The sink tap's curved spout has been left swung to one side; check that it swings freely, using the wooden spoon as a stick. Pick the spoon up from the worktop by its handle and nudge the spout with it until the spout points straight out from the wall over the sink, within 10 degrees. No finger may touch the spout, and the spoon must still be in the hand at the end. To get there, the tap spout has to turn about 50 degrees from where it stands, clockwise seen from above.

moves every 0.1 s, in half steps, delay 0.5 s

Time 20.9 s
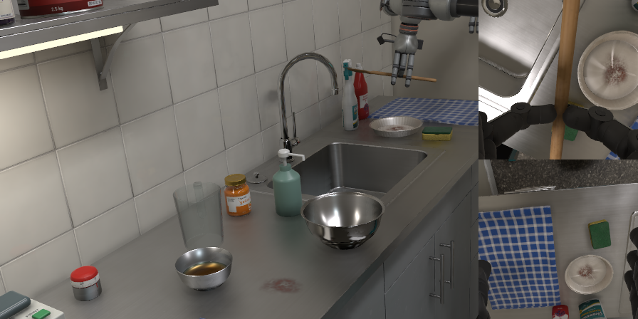C519 R701580766500600500440500420126t500425645i523574647m500574647r477574647e777501792 L621614753480598504521500598004t500513629i523415643m500491631r477422645e619544670

L493498448502506502500
L501500446500508500500
L503500446500508500500
L503500448500510500500
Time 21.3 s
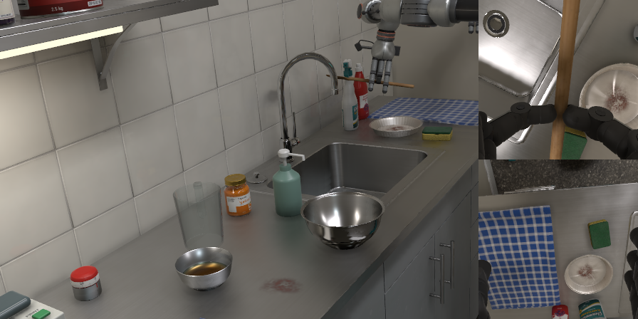C519 R700580766500600500440500420126t500425645i523574647m500574647r477574647e777501792 L605617754480598504521500598004t500513629i523415643m500491631r477422645e618549669

L501500448498510498500
L499500448498508498500
L497500446500508498500
L495500446500510500500
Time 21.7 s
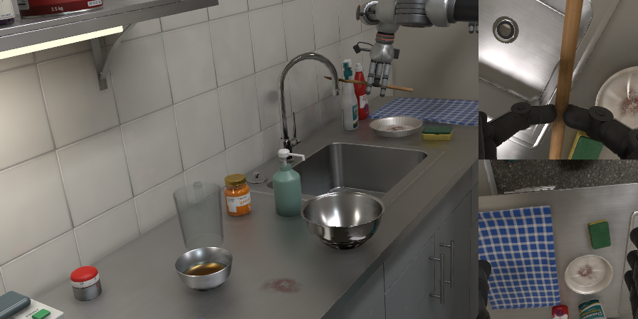C519 R700580766500600500440500420126t500425645i523574647m500574647r477574647e777501792 L602617744479598505524500597004t500513629i523415643m500492631r477422645e611547659

L493500448500510500500
L489500449500508498500
L487500449498508498500
L485500449498510500500
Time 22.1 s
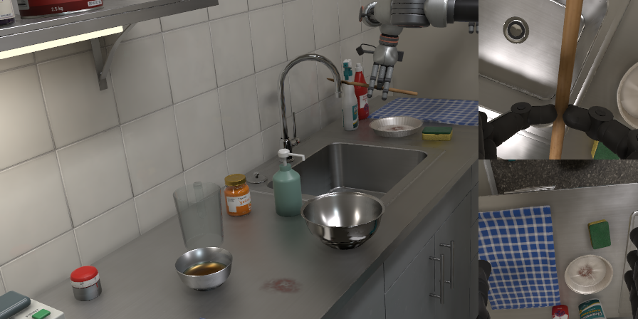C519 R700580766500600500440500420126t500425645i523574647m500574647r477574647e777501792 L602617732480598507532500595004t500513629i523415643m500492631r477422645e606545647

L485500451500510500500
L481500451500508500500
L479500451500508500500e495494448
L477500451500510498500
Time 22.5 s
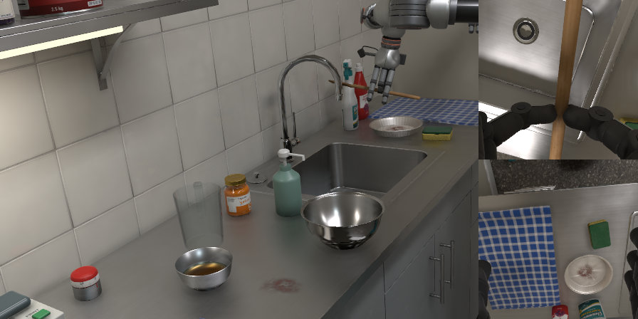C519 R700580766500600500440500420126t500425645i523574647m500574647r477574647e777501792 L601617721481598509539500592004t500513629i523415643m500492631r477422645e602545635

L477498455500510498500
L480500461498506500500
L484500473498504500500
L491500487
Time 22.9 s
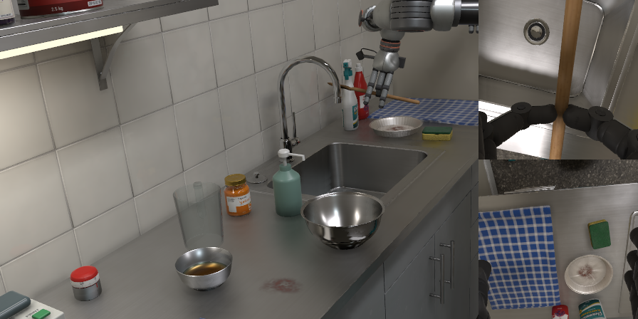C519 R700580766500600500440500420126t500425645i523574647m500574647r477574647e777501792 L597617710481598510546500589004t500513629i523415643m500492631r477422645e600545623

L498500496500500500500
hold
hold
L515498509
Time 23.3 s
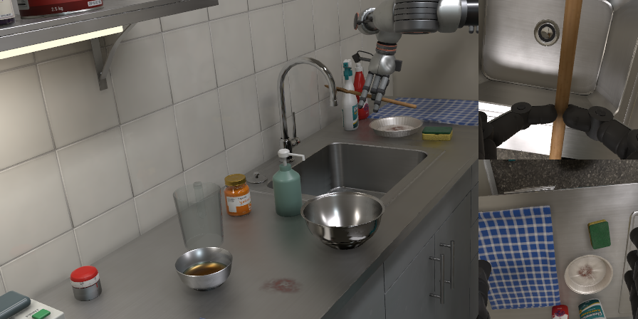C519 R700580766500600500440500420126t500425645i523574647m500574647r477574647e777501792 L593617700482598511552500586004t500513629i523415643m500492631r477422645e599544612

L533498516502500500500
L549500513
L560500504
L566498490
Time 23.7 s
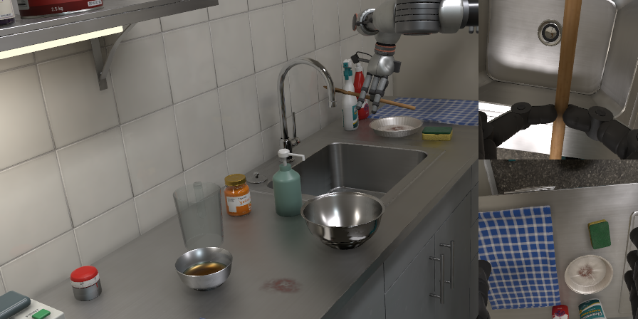C519 R700580766500600500440500420126t500425645i523574647m500574647r477574647e777501792 L591617698482598511553500585004t500513629i523415643m500492631r477422645e599545610

L561498480
L547500481
L531500486e502490500
L516500493
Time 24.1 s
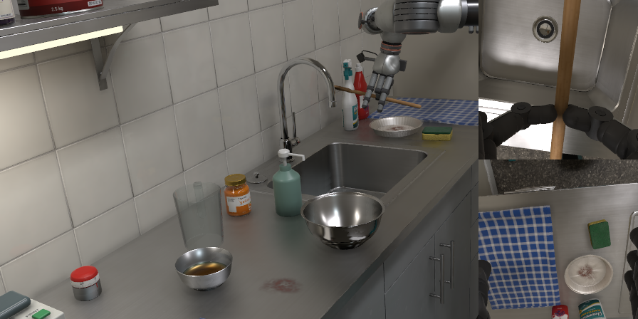C519 R700580766500600500440500420126t500425645i523574647m500574647r477574647e776501792 L598617700482598511553500585004t500513629i523415643m500491631r477422645e599544613

hold
hold
hold
Lt500482488m500529472
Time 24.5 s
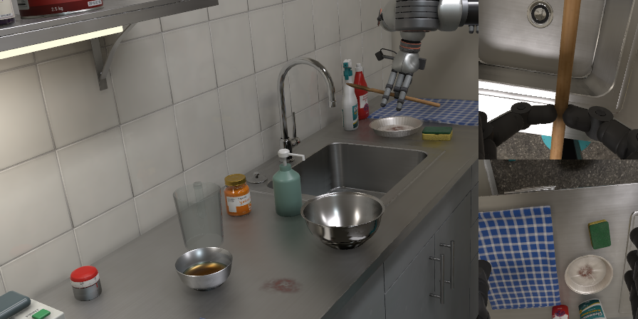C519 R700580766500600500440500420126t500425645i523574647m500574647r477574647e777501792 L611617697482598512553500585004t500513629i523415643m500491631r477422645e599543612

hold
hold
hold
hold
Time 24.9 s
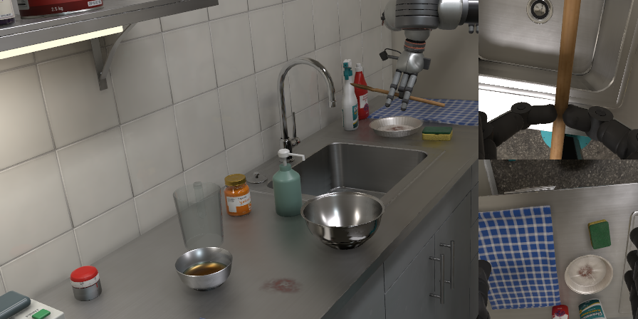C519 R700580766500600500440500420126t500425645i523574647m500574647r477574647e777501792 L613617696482598512553500585004t500513629i523415643m500491631r477422645e599542612

hold
hold
hold
hold
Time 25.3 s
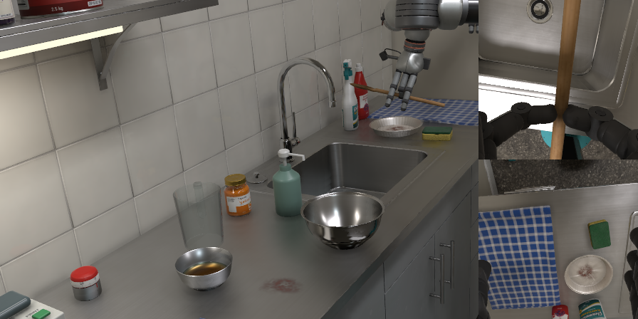C519 R700580766500600500440500420126t500425645i523574647m500574647r477574647e777501792 L613617696482598511553500585004t500513629i523415643m500491631r477422645e599542612

hold
hold
hold
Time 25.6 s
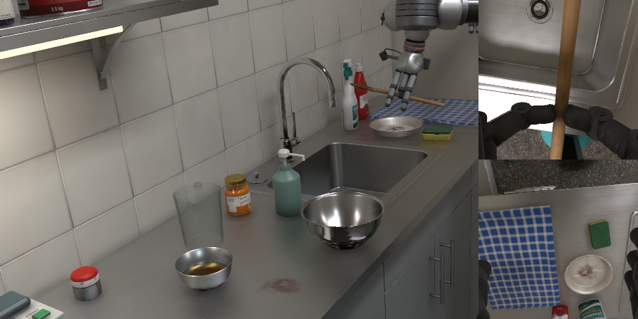C519 R700580766500600500440500420126t500425645i523574647m500574647r477574647e777501792 L613617696482598511553500585004t500513629i523415643m500491631r477422645e599542612

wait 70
Lt500483489m500529471
hold
hold
hold
hold
hold
hold
hold
hold
hold
hold
hold
hold
hold
hold
hold
hold
hold
hold
hold
hold
hold
hold
hold
hold
hold
hold
hold
hold
hold
hold
hold
hold
hold
hold
hold
hold
hold
hold
hold
hold
hold
hold
hold
hold
hold
hold
hold
hold
hold
hold
hold
hold
hold
hold
hold
hold
hold
hold
hold
hold
hold
hold
hold
hold
hold
hold
hold
done
